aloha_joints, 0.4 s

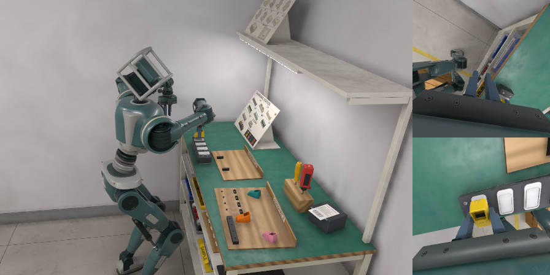R joints 95 -17 -103 54 -77 81 -91, 459 155 86, 0 0 -100, -32 -95 0, 34. L joints 134 82 -120 129 -77 97 -45, 318 329 181, 0 0 -100, 100 -3 0, 16. Torso joints 337. Base. Camera -507 -1593 997, 46 78 -42, 87 -48 5
[2.340, 1.429, -2.092, 2.260, -1.337, 1.691, -0.784, 0.14, 1.666, -0.305, -1.799, 0.945, -1.346, 1.421, -1.596, 0.31, 0.337, 0.000, 0.000, 0.000]

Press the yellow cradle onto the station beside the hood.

[2.340, 1.430, -2.092, 2.260, -1.337, 1.691, -0.784, 0.14, 1.655, -0.304, -1.807, 0.946, -1.352, 1.410, -1.594, 0.00, 0.337, 0.000, 0.000, 0.000]
